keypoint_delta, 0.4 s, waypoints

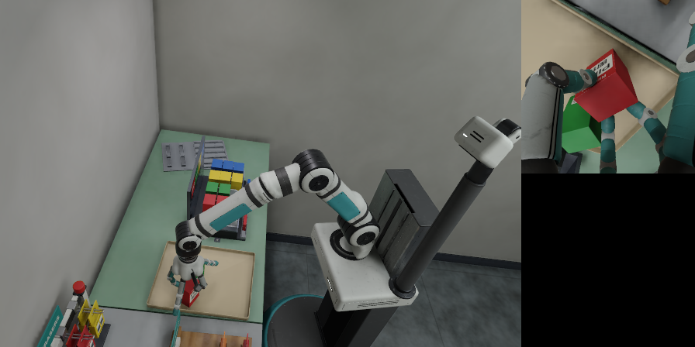R -97 1132 712, 0 100 0, -87 0 49, 48, tips 0 -34 147, 112 -36 130, 18 25 147, -19 26 147, -110 -36 131. Base. Camera 1228, 9 65 75, 99 -13 0

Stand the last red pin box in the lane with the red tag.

R500498499487501508514501493t500506499i497501503m497495499r502497499l502500501 B500500500
